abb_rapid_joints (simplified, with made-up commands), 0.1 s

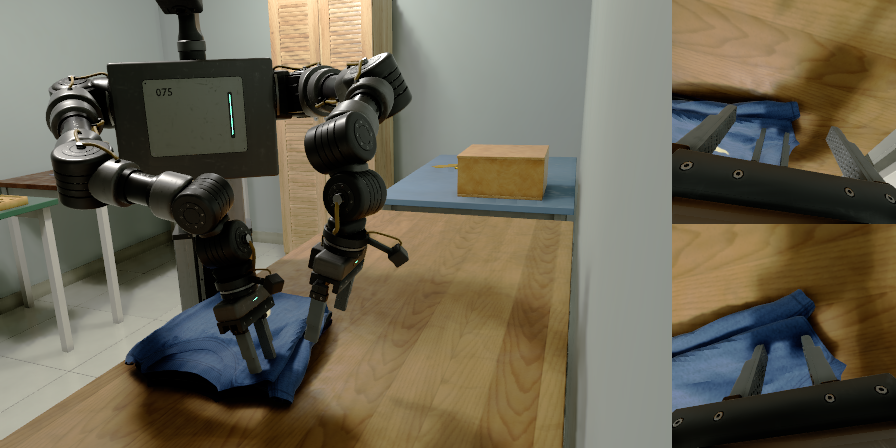R joints 74 -8 -93 58 -66 -15 93, 563 96 59, 14 22 -97, 85 -52 1, 42. L joints 95 16 -119 57 -66 33 13, 629 204 153, -14 -21 -97, 85 -53 -1, 110. Torso joints 775. Base. Camera 1447 84 527, -95 16 -26, 18 98 -4
T_ROB_R: MoveAbsJ [73.7,-8.2,-92.5,57.8,-65.6,-15.3,93.0], v10, fine, tool0;
T_ROB_R: g_MoveTo 42.2;
T_ROB_L: MoveAbsJ [95.0,16.1,-119.1,57.0,-65.7,33.3,12.8], v10, fine, tool0;
T_ROB_L: g_MoveTo 109.5;
Set_torso [774.7];
Set_base [0.0,0.0,0.0];

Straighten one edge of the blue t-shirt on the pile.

T_ROB_R: MoveAbsJ [72.7,-8.9,-93.2,55.9,-64.3,-15.2,91.6], v80, fine, tool0;
